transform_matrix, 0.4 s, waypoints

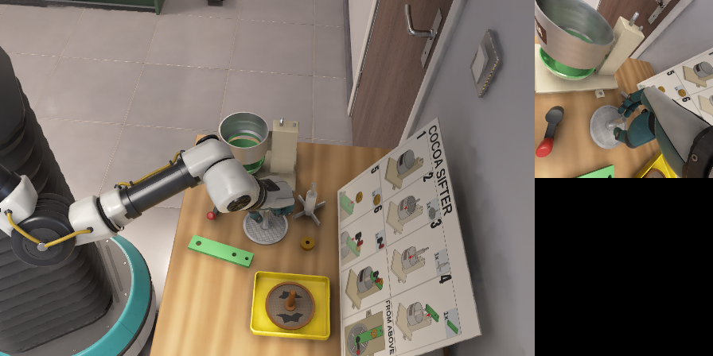R 530 -380 58, 0 0 -100, 97 26 0, 28, tips 15 26 124, 24 68 125, 6 68 125, -10 40 66, -22 38 59. Base. Camera 244 -880 924, 30 53 -79, 90 -44 4
matrix: -0.257 0.966 0.003 0.530 0.966 0.257 -0.004 -0.380 -0.004 0.001 -1.000 0.058; gripper: 0.028; thumb: 0.015 0.026 0.124; index: 0.024 0.068 0.125; middle: 0.006 0.068 0.125; ring: -0.010 0.040 0.066; little: -0.022 0.038 0.059
base: 0.000 0.000 0.000

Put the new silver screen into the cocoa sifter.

matrix: -0.256 0.967 0.004 0.529 0.967 0.256 -0.005 -0.380 -0.006 0.002 -1.000 0.056; gripper: 0.021; thumb: 0.015 0.029 0.124; index: 0.024 0.064 0.125; middle: 0.006 0.064 0.125; ring: -0.010 0.040 0.065; little: -0.021 0.039 0.058
